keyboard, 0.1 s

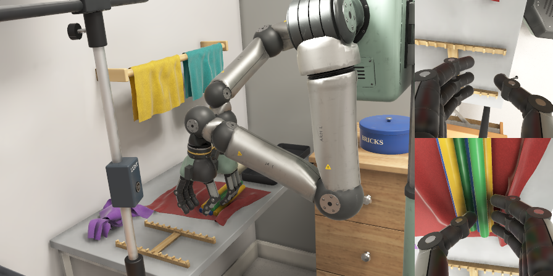R -16 588 1251, -12 99 5, 87 13 -48, 18, tips 0 -19 145, 23 17 147, 0 17 146, -23 17 147. L -74 525 1063, -12 99 7, 83 14 -54, 26, tips 0 23 145, 23 -21 147, 0 -21 147, -23 -21 147. Base. Camera 1393, -3 31 95, 100 9 0

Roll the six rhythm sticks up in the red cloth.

R> d1 r5
